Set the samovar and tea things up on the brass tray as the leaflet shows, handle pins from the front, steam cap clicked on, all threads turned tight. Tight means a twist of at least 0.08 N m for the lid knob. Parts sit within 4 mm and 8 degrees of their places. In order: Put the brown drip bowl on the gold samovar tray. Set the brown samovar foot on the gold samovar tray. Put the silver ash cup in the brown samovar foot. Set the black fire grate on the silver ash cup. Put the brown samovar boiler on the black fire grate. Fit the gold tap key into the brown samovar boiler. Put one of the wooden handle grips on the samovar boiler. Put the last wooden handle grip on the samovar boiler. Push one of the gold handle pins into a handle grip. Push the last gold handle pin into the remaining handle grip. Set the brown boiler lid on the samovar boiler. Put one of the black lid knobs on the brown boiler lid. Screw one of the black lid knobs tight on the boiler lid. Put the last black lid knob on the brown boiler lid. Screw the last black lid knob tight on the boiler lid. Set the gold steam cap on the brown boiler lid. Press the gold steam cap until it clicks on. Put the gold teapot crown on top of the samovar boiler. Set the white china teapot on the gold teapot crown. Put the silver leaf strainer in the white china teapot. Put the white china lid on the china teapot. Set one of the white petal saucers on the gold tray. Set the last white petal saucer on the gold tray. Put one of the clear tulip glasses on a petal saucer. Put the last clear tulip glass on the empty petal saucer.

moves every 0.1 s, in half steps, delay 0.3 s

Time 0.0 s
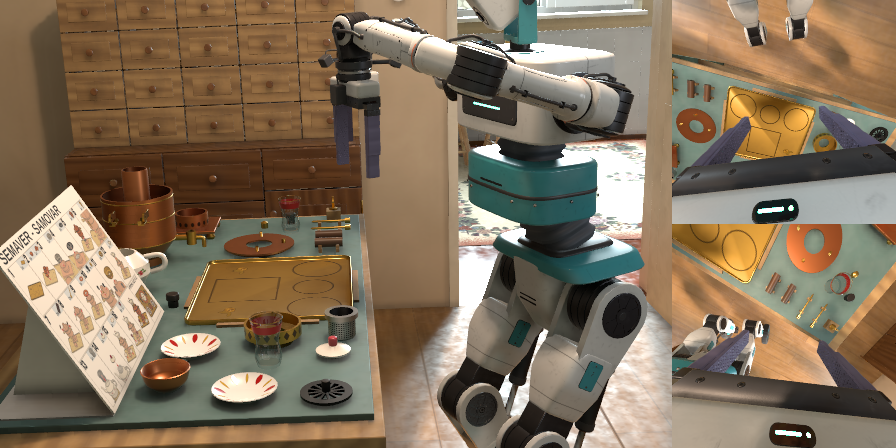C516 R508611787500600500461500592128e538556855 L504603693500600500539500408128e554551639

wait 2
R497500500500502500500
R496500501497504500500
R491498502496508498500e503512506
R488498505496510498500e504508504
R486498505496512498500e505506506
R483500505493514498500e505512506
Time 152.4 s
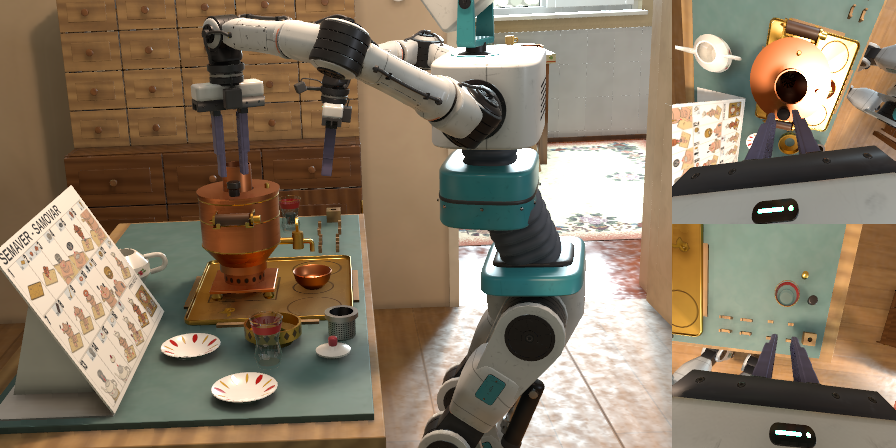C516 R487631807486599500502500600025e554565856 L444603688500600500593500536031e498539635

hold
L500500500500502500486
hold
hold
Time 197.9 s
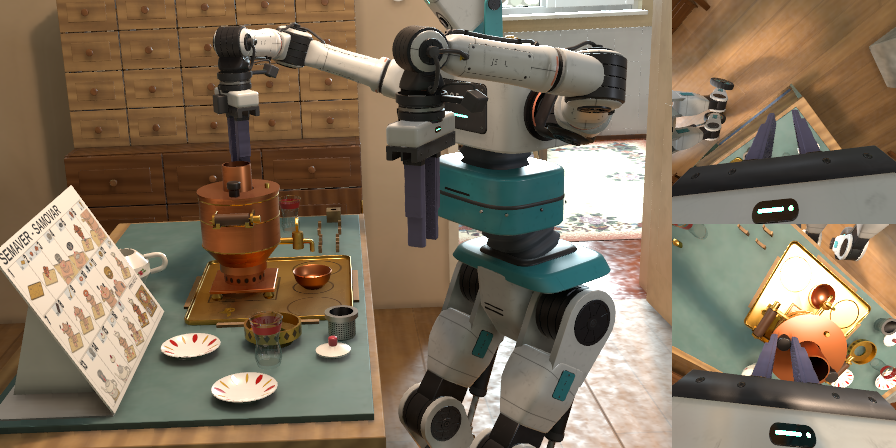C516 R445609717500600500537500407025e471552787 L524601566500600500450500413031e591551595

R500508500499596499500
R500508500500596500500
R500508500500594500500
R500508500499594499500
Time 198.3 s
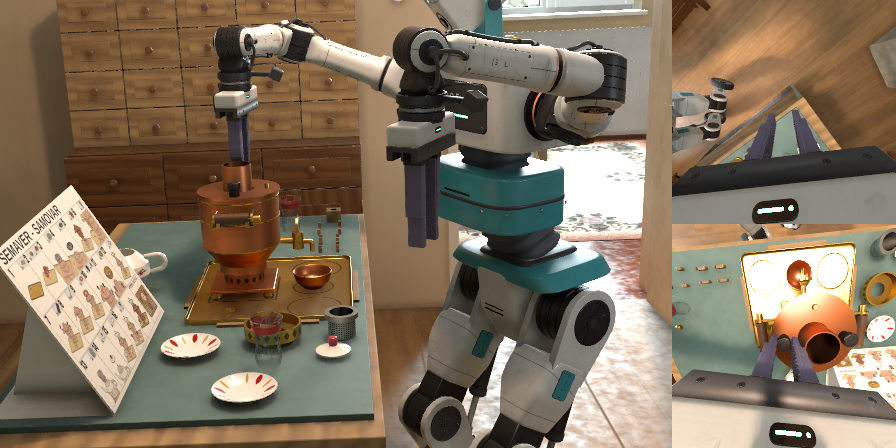C516 R445609717500600500468500405025e472549787 L524601566500600500450500413031e591551595

R500508500499596499500
R500508500500590500500
R500508500501556499500e504490499
R500508500501522499500
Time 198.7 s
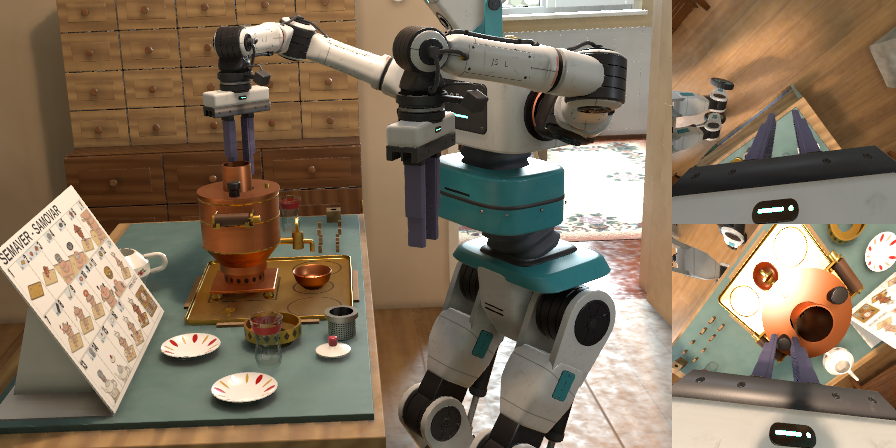C516 R445609717500600500414499448025e473547787 L524601566500600500450500413031e591551595

hold
hold
R500508500499500499510
R500508500499500499506
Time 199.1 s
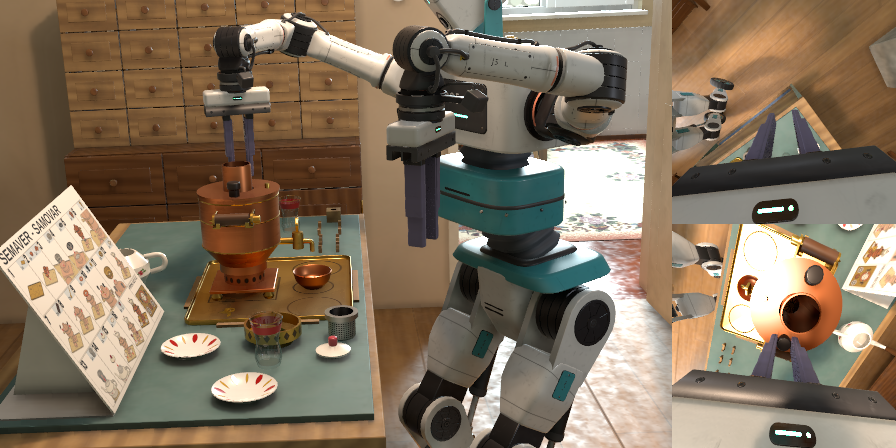C516 R445609717499600500402499480025e473545787 L524601566500600500450499413031e591551595

hold
hold
hold
R500502500
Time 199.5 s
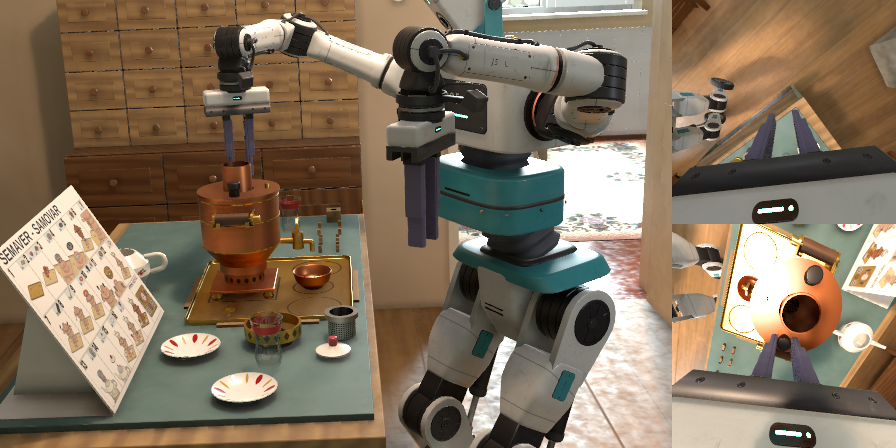C516 R445609717500600500402500480025e473545787 L524601566500600500450500413031e591551595

R500496500
R500490500
R500482500
R500478500
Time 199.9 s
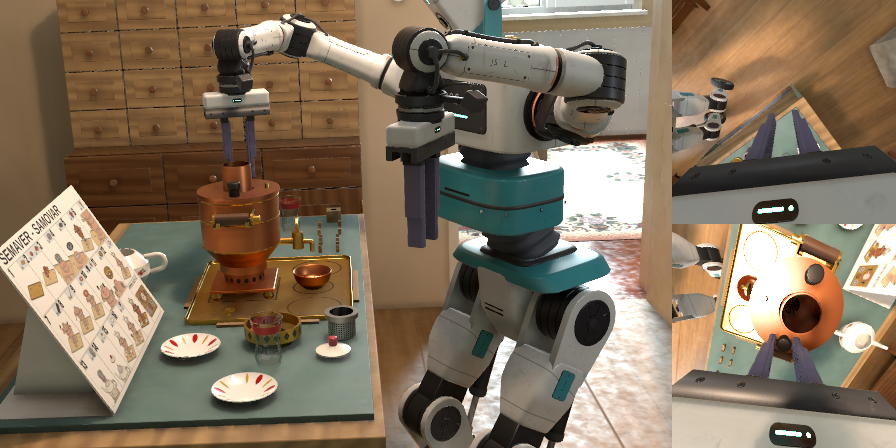C516 R445610717500600500402500480031e473546787 L524601566500600500450500413031e591551595

R500478500
R501478501501502501500
R501476507503502500504
R500478518503504500500
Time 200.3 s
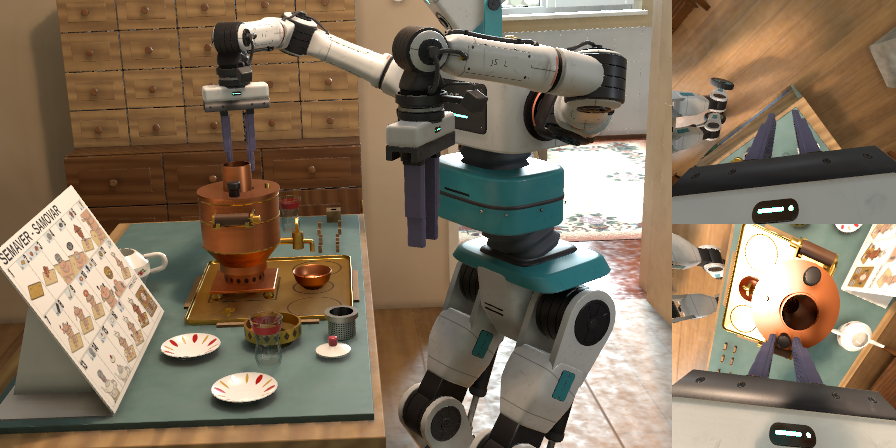C516 R445606717500600500402500480031e474545787 L524601566500600500450500413031e591551595

R501484531503508500500
R499494541503510500500
R496502547503510500500
R493510555503512500500
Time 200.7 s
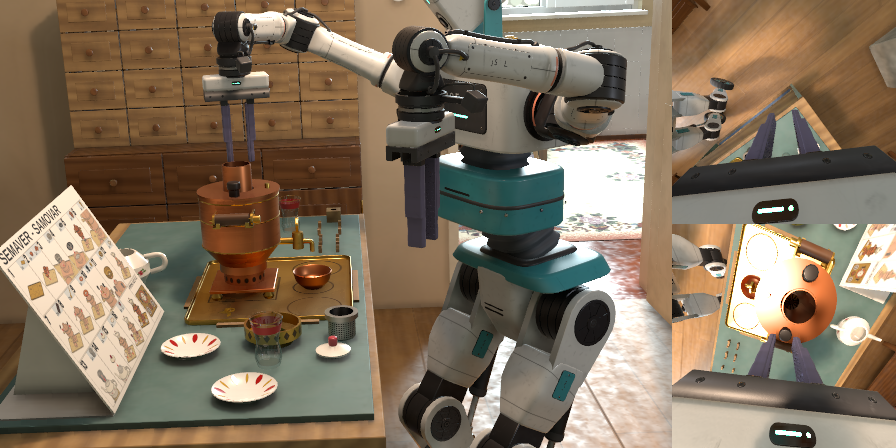C516 R445602720500600501402500482033e475543787 L524601566500600500450500413031e591551595

R489516566500514500500
R486524580497514500500
R482534588497514500500
R482546594501514499500
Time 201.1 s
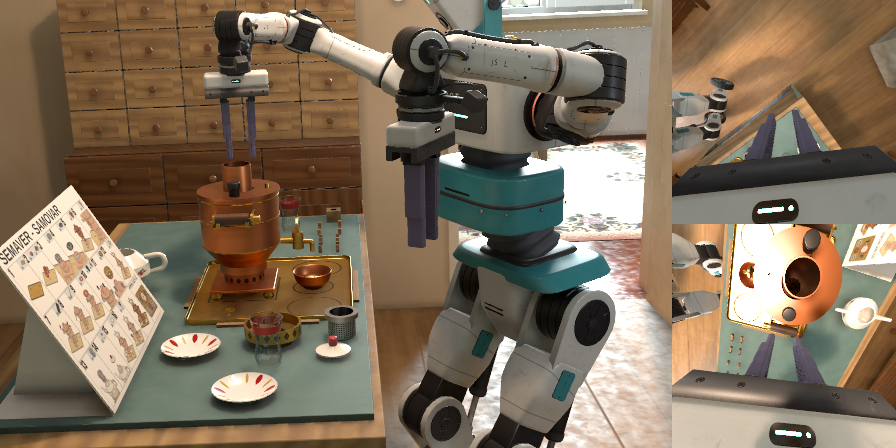C516 R444603731499600503400500491035e476544795 L524601566500600500450500413031e591551595

R482554594506514500500e522534558
R482562591510512499500e521530548
R482566588513510499500
R484572587514510498500
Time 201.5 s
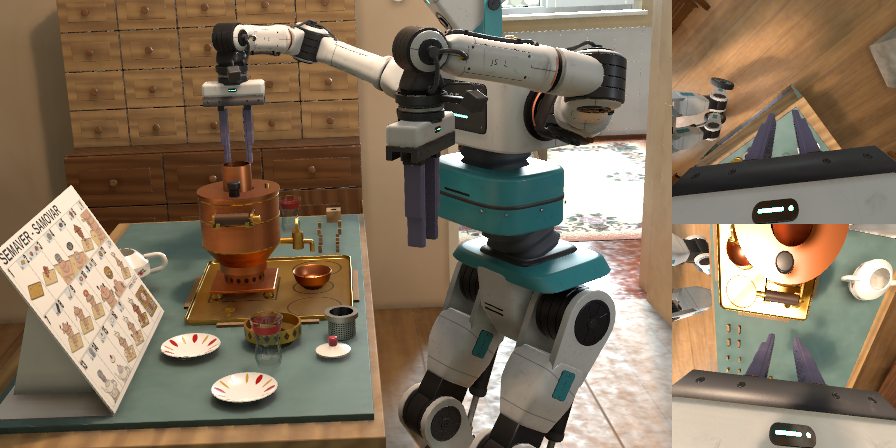C516 R441611750500600502400500502035e480552810 L524601566500600500450500413031e591551595

R487576584517508498500
R490578582518508500500
R493580582520508498500
R498576585520508498500
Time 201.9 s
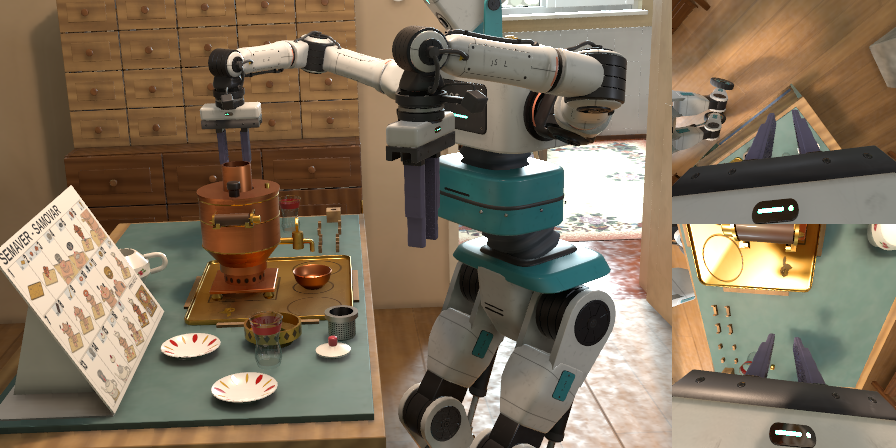C516 R437626769502599511400501510035e484559819 L524601566500600500450500413031e591551595

R505570587520508498500
R516562587517508498500e520540528
R524552586514508498500
R525540579513508499500
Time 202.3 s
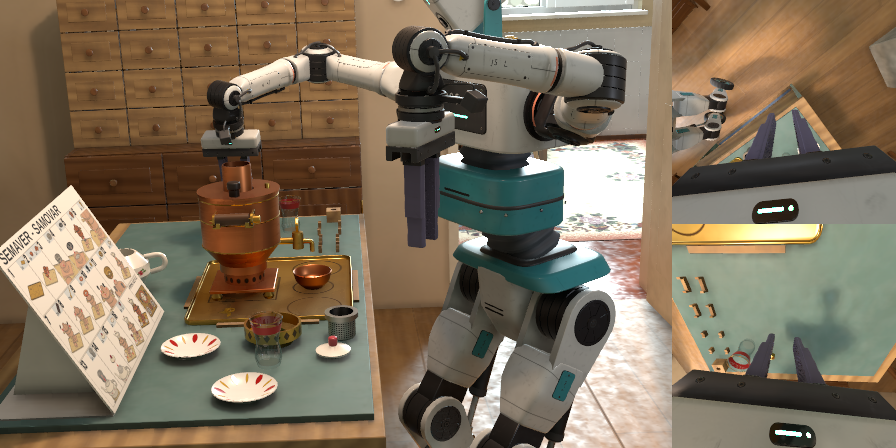C516 R436643788504597525401500516035e485566823 L524601566500600500450500413031e591551595

R525530567511508498500
R527524557509506498500
R526518550507506499500
R525514542504506499500
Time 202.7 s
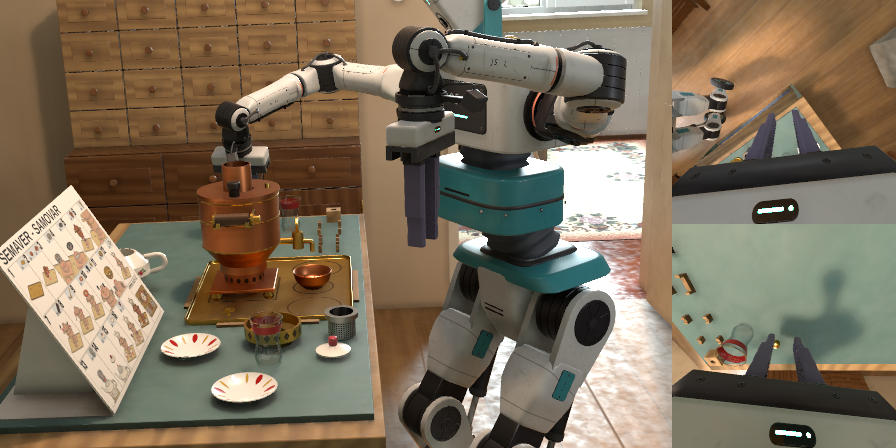C516 R441653805507594535402500522035e491573829 L524601566500600500450500413031e591551595

R519510534504504499500
R510506520
hold
hold
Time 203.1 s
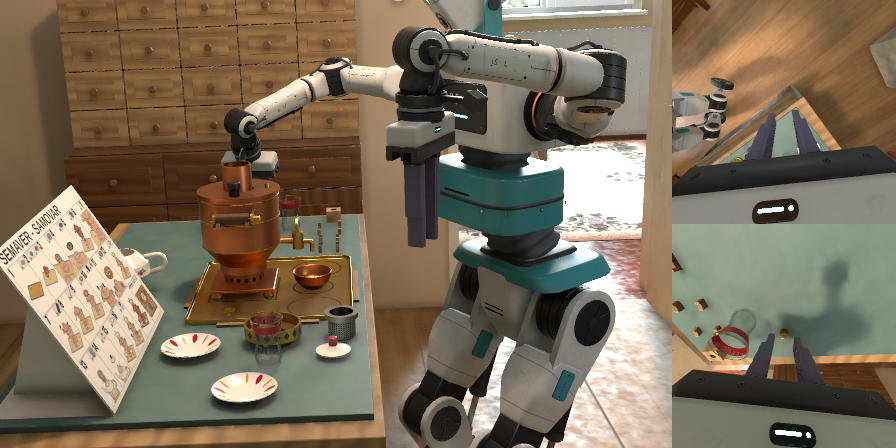C516 R446657816510592538403500526035e496576834 L524601566500600500450500413031e591551595

hold
R500516500
R499530501
R497534500
R497530500
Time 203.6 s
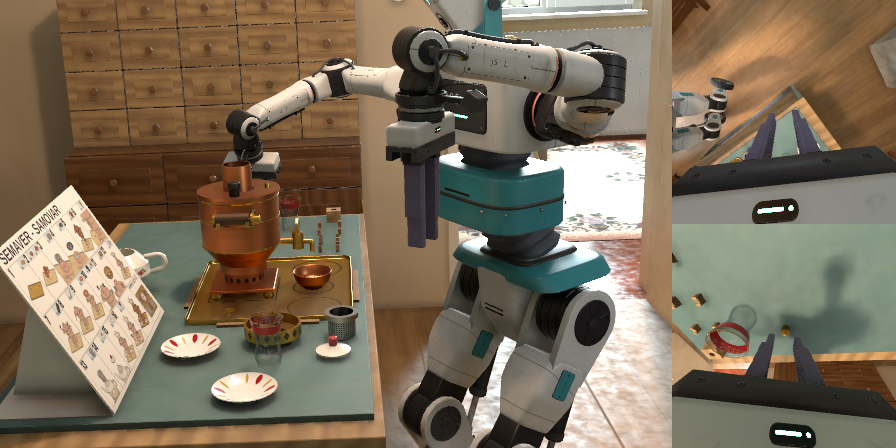C516 R447658817510591539404500526035e498577835 L524601566500600500450500413031e591551595

R500518500
R500506500
hold
R500500500500500500474
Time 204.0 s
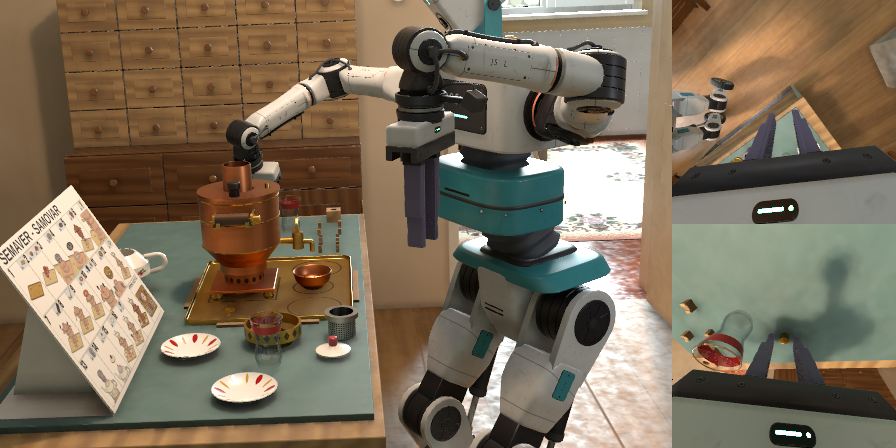C516 R447664818511591539404500526035e496577834 L524601566500600500450500413031e591551595

hold
hold
hold
hold
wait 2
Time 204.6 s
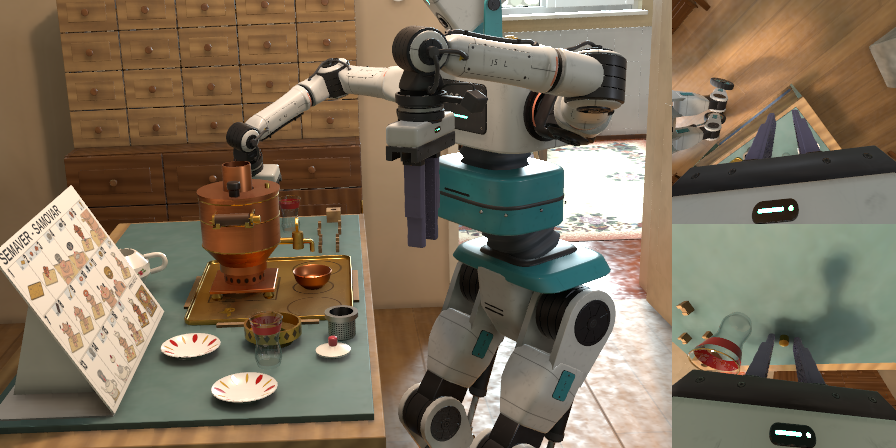C516 R447665818510591539403500526027e496577833 L524601566500600500450500413031e591551595

hold
R500490500
R499482499
R495480488500496500500
R490482477500492500500
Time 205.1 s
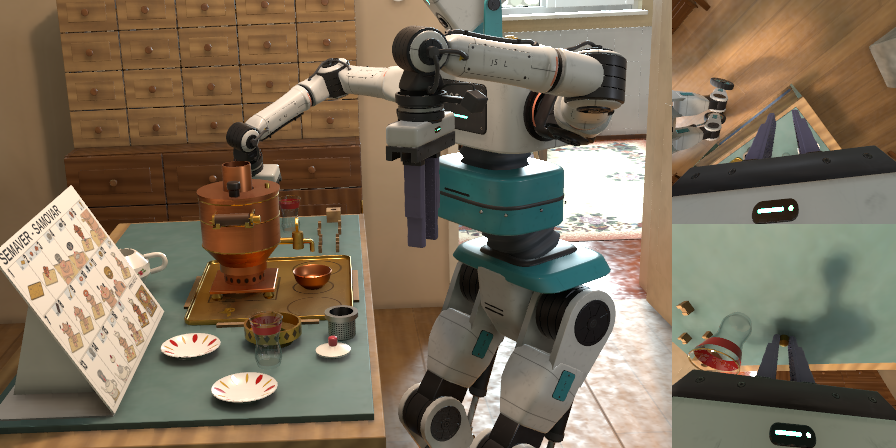C516 R447665818511591539403500526017e496577834 L524601566500600500450500413031e591551595

R486480467501488499500
R488478460500484500500
R489474451500478500500
R492468446500474500500
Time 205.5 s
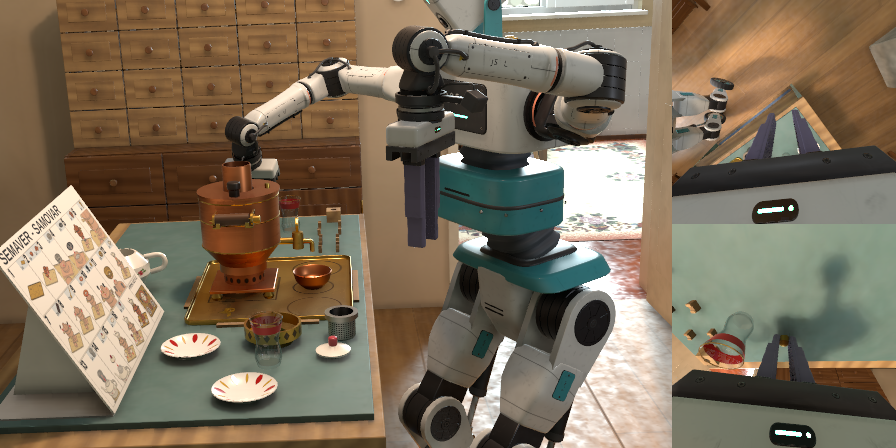C516 R445661814509591540403500522017e495576833 L524601566500600500450500413031e591551595

R495462440500470500500
R499460436500466500500
R502456434499464499500
R505454434499464499500
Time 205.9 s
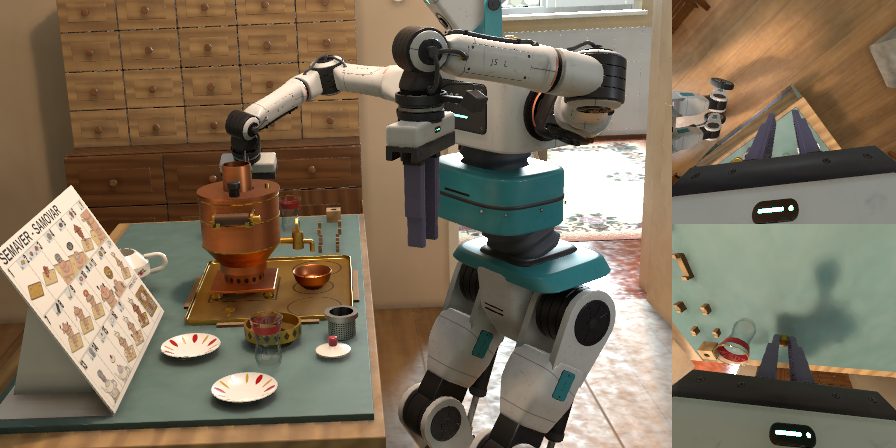C516 R443654803502591541400500505017e491574830 L524601566500600500450500413031e591551595

R508454434500462500500
R512454436500462500500
R512454436500464500500
R513456440500464497500
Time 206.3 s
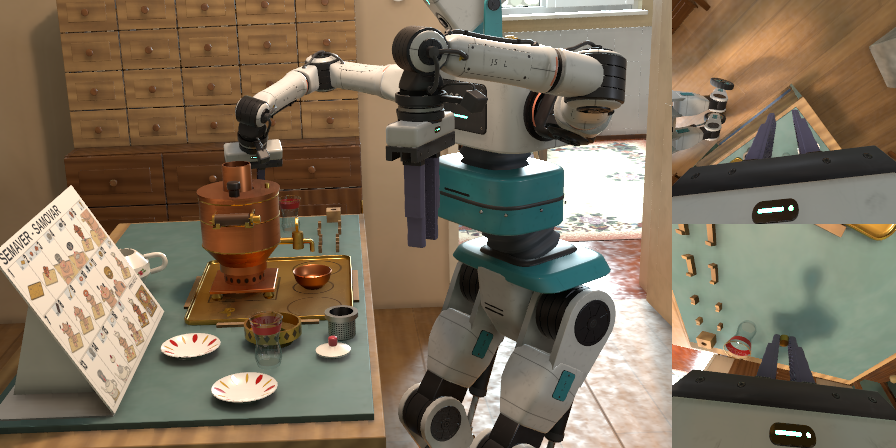C516 R444644789491591540403500478017e488571827 L524601566500600500450500413031e591551595

R512458441499462499500
R512460444500462500500
R511462450500464500500
R513464451500464500500
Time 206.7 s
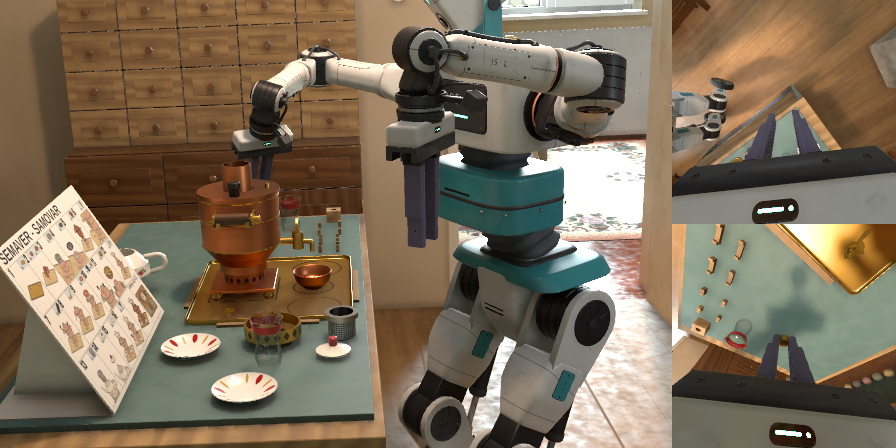C516 R446635775480591536413500451017e485568823 L524601566500600500450500413031e591551595

R512468454500462500500
R509470457500462500500
R509472459499464499500
R511474461499464499500
